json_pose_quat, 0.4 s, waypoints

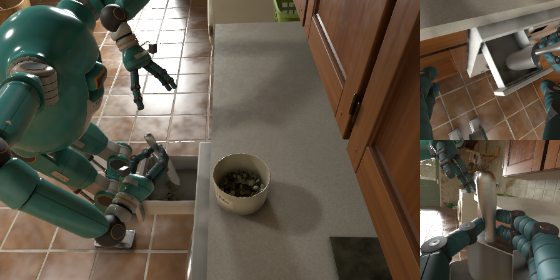R 404 -344 33, 34 93 14, 92 -36 14, 10, tips 0 -14 145, 12 13 145, -12 13 146. L 388 -169 87, 43 -41 -81, -45 -87 20, 126, tips 0 75 145, 12 -74 147, -12 -74 147. Camera 595 -953 677, -5 71 -70, 100 3 -5
{"right": {"position": [0.404, -0.344, 0.033], "rotation": [0.387, -0.509, -0.413, -0.648], "gripper": 0.010, "thumb": [0.000, -0.014, 0.145], "index": [0.012, 0.013, 0.145], "middle": [-0.012, 0.013, 0.146]}, "left": {"position": [0.388, -0.169, 0.087], "rotation": [0.165, 0.931, -0.194, 0.264], "gripper": 0.126, "thumb": [0.000, 0.075, 0.145], "index": [0.012, -0.074, 0.147], "middle": [-0.012, -0.074, 0.147]}}

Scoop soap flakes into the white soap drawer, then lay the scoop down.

{"right": {"position": [0.403, -0.344, 0.029], "gripper": 0.000, "thumb": [0.000, 0.016, 0.128], "index": [0.012, -0.012, 0.132], "middle": [-0.012, -0.012, 0.133]}, "left": {"position": [0.387, -0.169, 0.087]}}
